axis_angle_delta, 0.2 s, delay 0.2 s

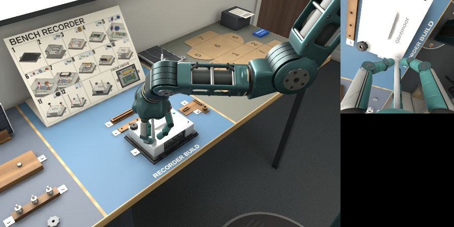R 394 273 890, -1 -1 -100, -99 10 1, 17, tips 0 -16 152, 15 8 152, -14 8 152. Base. Camera -83 643 1486, 56 -51 -65, -67 -74 1

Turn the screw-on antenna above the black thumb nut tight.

position: 0.1 -0.1 0.0; rotation: 0.02 0.00 1.00 32.3; thumb: 0.0 0.0 0.0; index: 0.0 0.0 0.0; middle: 0.0 0.0 0.0
base: 0.0 0.0 0.0
